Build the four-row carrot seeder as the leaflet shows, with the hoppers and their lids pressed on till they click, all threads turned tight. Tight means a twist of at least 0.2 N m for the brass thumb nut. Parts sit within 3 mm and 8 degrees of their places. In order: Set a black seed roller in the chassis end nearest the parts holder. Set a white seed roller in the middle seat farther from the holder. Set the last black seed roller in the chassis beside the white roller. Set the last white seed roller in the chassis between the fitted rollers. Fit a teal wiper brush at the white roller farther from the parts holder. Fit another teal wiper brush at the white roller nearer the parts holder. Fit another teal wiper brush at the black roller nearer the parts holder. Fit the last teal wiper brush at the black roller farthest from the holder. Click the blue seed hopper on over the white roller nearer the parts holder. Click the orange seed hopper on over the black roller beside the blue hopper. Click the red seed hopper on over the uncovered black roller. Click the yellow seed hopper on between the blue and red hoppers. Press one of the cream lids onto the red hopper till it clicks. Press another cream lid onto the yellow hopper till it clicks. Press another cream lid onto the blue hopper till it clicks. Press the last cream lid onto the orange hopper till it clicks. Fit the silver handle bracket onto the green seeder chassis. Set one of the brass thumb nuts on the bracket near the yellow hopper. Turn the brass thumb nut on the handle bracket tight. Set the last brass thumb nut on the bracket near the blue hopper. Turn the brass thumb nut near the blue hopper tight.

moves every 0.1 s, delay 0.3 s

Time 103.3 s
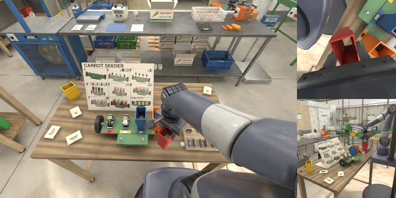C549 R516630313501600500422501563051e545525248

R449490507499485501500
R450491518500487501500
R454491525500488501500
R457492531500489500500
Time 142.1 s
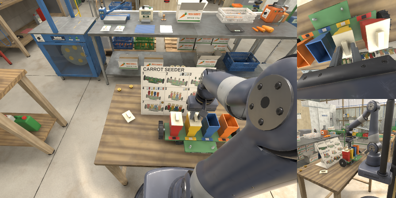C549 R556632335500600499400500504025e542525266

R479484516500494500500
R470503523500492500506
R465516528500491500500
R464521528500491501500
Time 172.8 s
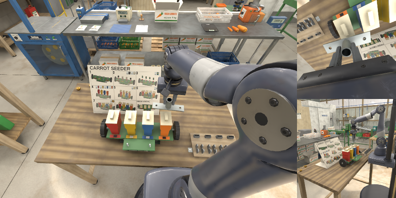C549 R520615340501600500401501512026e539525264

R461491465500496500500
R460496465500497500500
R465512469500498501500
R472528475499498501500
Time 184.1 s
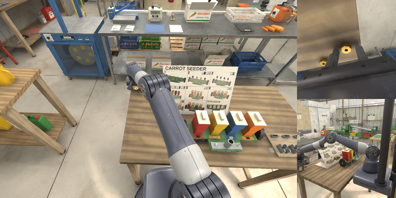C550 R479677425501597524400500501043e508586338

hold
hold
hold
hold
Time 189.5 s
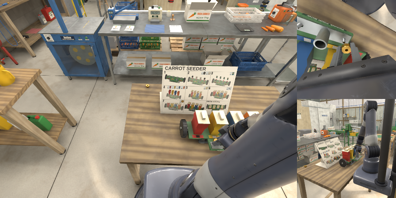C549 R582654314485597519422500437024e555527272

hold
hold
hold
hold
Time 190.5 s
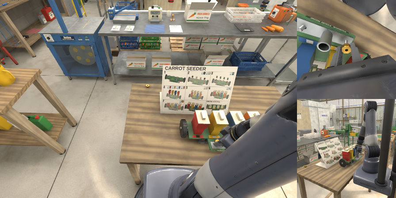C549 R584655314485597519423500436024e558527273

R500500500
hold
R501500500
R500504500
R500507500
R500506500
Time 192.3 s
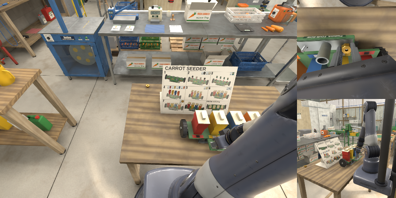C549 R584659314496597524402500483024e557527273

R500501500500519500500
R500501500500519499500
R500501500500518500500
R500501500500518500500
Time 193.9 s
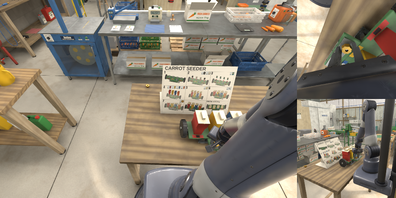C549 R584659313517597518427500568032e552526273

R500500500497500504500
R500500500495500508500
R500500500494500510500
R500500501495500509500
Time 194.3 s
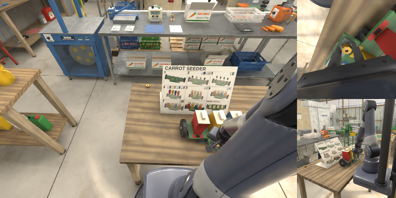C549 R584659313515598516427500568032e552527274

R500499500496496506500
R500499500498478501500
R500500500500458497500
R499500500500449496500
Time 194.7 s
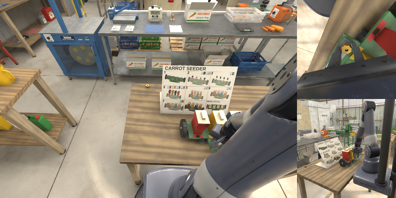C549 R584659314502600509426496567032e556528276

R500500500500448496500
R500500500500447496500
R500500499500448497500
R500500499500449497500
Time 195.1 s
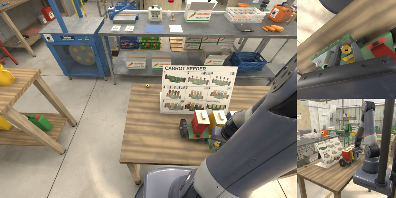C549 R584659314501600508401500512032e556528276

R501500500500448496500
R500500500500448496500
R500500500500449496500
R500499500500449496500
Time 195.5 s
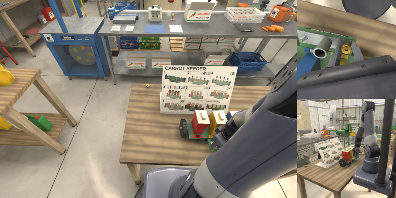C549 R584659313500600508422505437032e556528277

R500499500500451496500
R500500500500470498500
R500500500500494500488
R500500500500522501500
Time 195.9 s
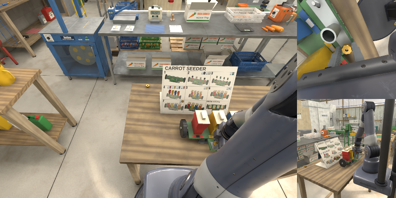C549 R584659314501600508489508401032e556528276

R500500499500544503500
R500500501500553504500
R500500501501554504500
R500500501501555504500
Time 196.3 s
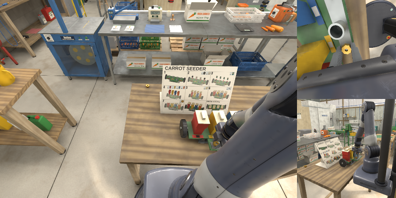C549 R584659313501600507482507402025e556528277

R500500501501555504500
R500500501500554503500
R500499501500554504500
R500499501501554504500
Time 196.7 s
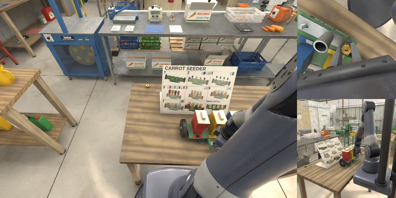C549 R584659313500600507415504447024e556528277

R500499501501555504500
R500500501501555505500
R500500501501556505500
R500500501501554505500
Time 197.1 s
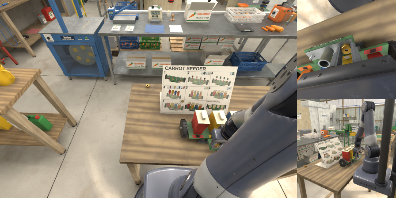C549 R584659313502600507403500526024e556528276

R500499501501555505500
R500499501502555505500
R500499501502552505500
R500499501502532503500
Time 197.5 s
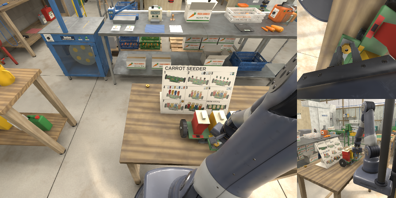C549 R584659313502600507454495589024e556528277

hold
R500499501501501500500
hold
hold
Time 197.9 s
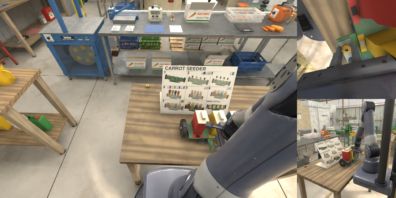C549 R584659313501600507513493599024e556528277

hold
R500499501501496500510
R500499501501477498507
R500500500501456497500
R500500499501447497500
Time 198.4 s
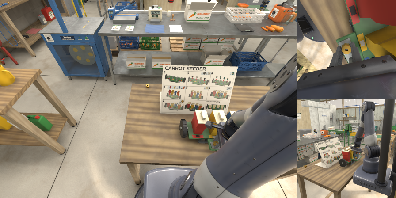C549 R584659314501600507511493599028e556528277

R500500499500446497500
R500500499500445496500
R500500500500446496500
R500500500500445496500
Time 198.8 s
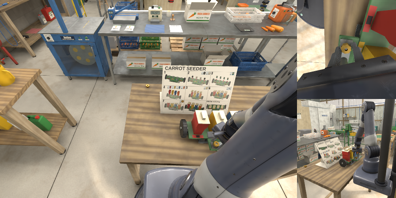C549 R584659313500600508441494580031e556528276

R500500500500445496500
R500500500500445496500
R500500500500445496500
R500500500500446496500
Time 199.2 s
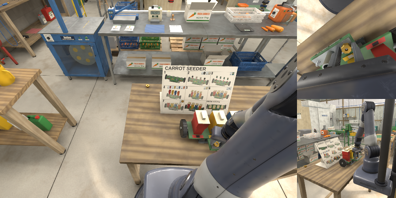C549 R584659314500600508401500511031e556528276

R500499499500446496500
R500499499500445496500
R500500500500446496500
R500500500500446496500
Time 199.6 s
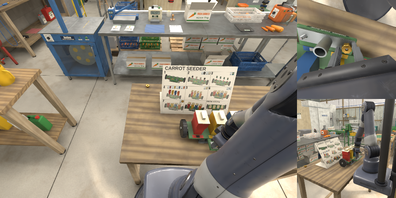C549 R584659313501600508426506433031e556528276

R500500500500450496500
R500500500500468498500
hold
R501500500500499500500
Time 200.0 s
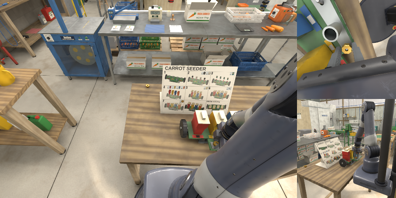C549 R584659313501600508497508400031e556528276

hold
R500500500500504500488
R500499499500523502500
R500499501500544503500
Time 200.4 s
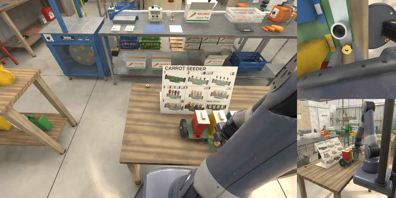C549 R584659314500600508507508401031e556528277

R500499501500553503500
R500499501501554503500
R500499501501554504500
R500499501501554504500
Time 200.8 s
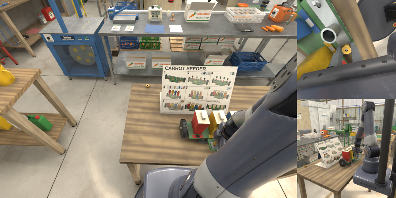C549 R584659313501600507453506412024e556528277

R500499501501556504500
R500499501501554504500
R500499501500555504500
R500499501500555504500
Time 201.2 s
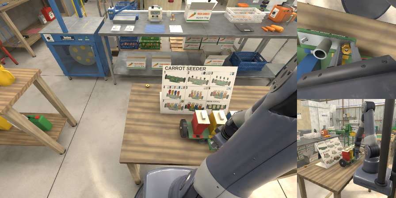C549 R584659313501600507403503475024e556528277

R500499501501555505500
R501499501501554505500
R501499501501555505500
R501499501502554505500
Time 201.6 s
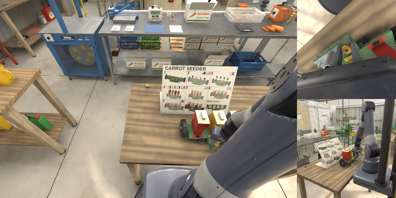C549 R584659313502600507416497555024e556528276

R501499501502554504500
R501499501501552504500
R501499501501532503500
R501499501502507501510
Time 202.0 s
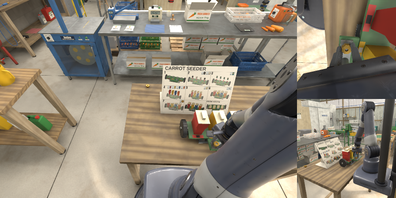C549 R584659313501600507485493599024e556528277

R501499501502478498507
R501499501501456496500
R501499501501446496500
R501500501502445496500
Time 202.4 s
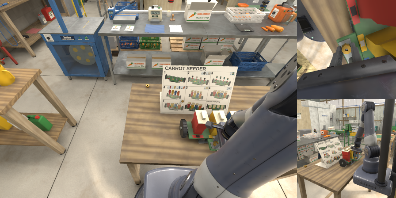C549 R584659313500600507499493600024e556528277

R500500500501444496500
R500500499500445496500
R500500500500446496500
R500500500500445496500
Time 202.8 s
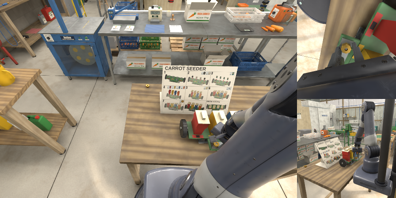C549 R584659314501600508425496566031e556528277

R500499500500445496500
R500499499500446496500
R500500499500445496500
R500500500500445496500
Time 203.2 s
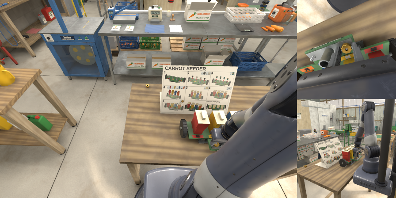C549 R584659314501600508400502490031e556528276

R500500500500446496500
R500500500500446496500
R500500500500446496500
R500500500500449496500
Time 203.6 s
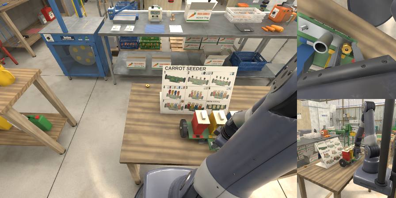C549 R584659313501600508441507420031e556528276

R500500500500469498500
R500499500500493500488
R500499500500522502500
R501500500500544503500
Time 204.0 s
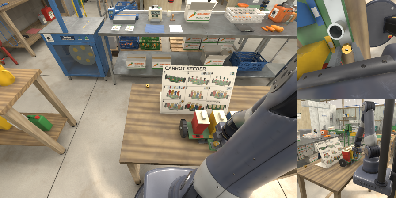C549 R584659314501600508505508400031e556528276

R501500501500554503500
R501500501500555504500
R501499501500555504500
R501499500500554503500
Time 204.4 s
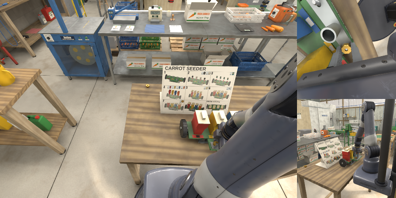C549 R584659313501600507453507412026e556528277

R501499501501554503500
R500499501501554504500
R500499500500554504500
R500499500500554504500
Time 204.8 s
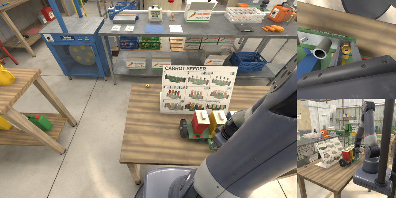C549 R584659313501600508403503475025e556528277

R500499500500555505500
R500499500501556505500
R500499500501556505500
R500500500501554505500
